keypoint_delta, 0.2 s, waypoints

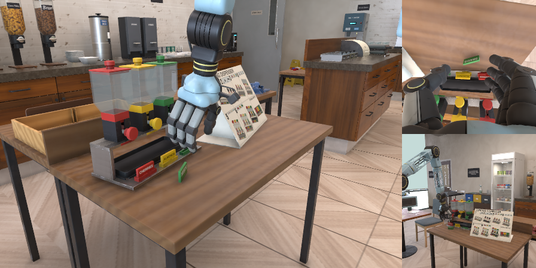R -13 260 750, -12 97 19, -60 8 -80, 83, tips 0 -54 176, 30 52 178, 0 52 178, -30 52 178. Base. Camera 409, 0 33 95, 100 1 0

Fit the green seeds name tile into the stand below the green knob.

R487512524481504498504497473t500500500i500500500m500500500r500500500 B500500500
